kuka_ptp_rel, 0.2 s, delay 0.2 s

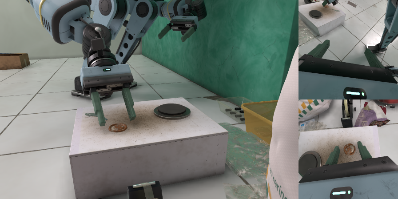R joints 39 33 -23 72 -28 -34 -90, 487 -485 130, 58 -39 -71, -56 -83 0, 56. L joints 39 8 -18 97 63 -85 93, 373 20 274, -22 -82 -53, -97 22 7, 110. Torso joints 40. Camera 773 -813 310, -50 81 -31, 85 52 -2

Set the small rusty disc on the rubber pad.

R: PTP_REL {A1 0.50, A2 -0.60, A3 0.06, A4 -1.52, A5 -0.92, A6 0.89, A7 0.54}
R: GRIP(49.9)
